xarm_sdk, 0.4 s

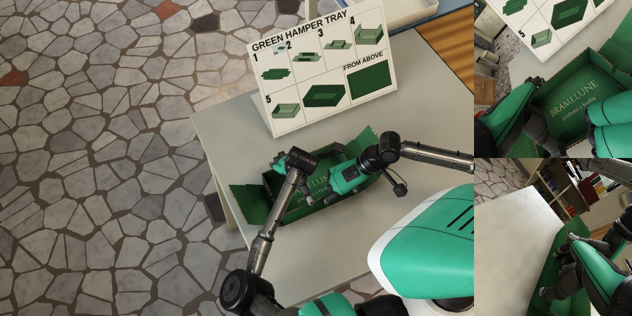R 486 -27 52, 21 1 -98, -1 100 1, 49, tips 15 3 125, 16 91 125, 6 44 74, -10 40 66, -21 39 59. L 557 65 63, -21 0 -98, -98 -1 21, 96, tips 15 36 107, 21 -131 105, 4 -131 108, -12 -131 105, -30 -123 85. Base. Camera -138 341 1327, 55 -10 -83, -35 -93 -12
right.set_servo_cartesian([485.7, -26.6, 51.9, 179.7, 12.0, -179.3])
right.set_gripper_position(433)
right.move_thumb(15.4, 3.2, 124.5)
right.move_index(15.6, 90.6, 125.5)
right.move_middle(6.3, 43.6, 74.1)
right.move_ring(-9.8, 40.4, 66.0)
right.move_little(-21.3, 39.5, 59.4)
left.set_servo_cartesian([557.4, 65.3, 62.8, 167.8, 0.3, -89.6])
left.set_gripper_position(850)
left.move_thumb(15.0, 36.2, 106.5)
left.move_index(20.6, -131.4, 105.5)
left.move_middle(4.1, -131.2, 107.7)
left.move_ring(-12.4, -131.0, 104.7)
left.move_little(-30.1, -123.4, 85.4)
base.move(0.0, 0.0, 0.0)

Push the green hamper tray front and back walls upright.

right.set_servo_cartesian([488.3, -26.8, 51.5, 179.7, 12.2, -179.5])
right.set_gripper_position(436)
right.move_thumb(15.2, 3.1, 124.5)
right.move_index(14.6, 91.0, 125.3)
right.move_middle(6.3, 43.6, 74.2)
right.move_ring(-9.9, 40.4, 66.1)
right.move_little(-20.6, 39.5, 59.4)
left.set_servo_cartesian([556.4, 64.5, 60.6, 168.7, 0.4, -89.6])
left.move_thumb(14.9, 36.4, 106.4)
left.move_index(21.9, -127.4, 108.7)
left.move_middle(4.3, -130.3, 108.5)
left.move_ring(-12.4, -131.2, 104.6)
left.move_little(-30.3, -124.8, 83.5)
base.move(-0.1, -0.1, 0.0)
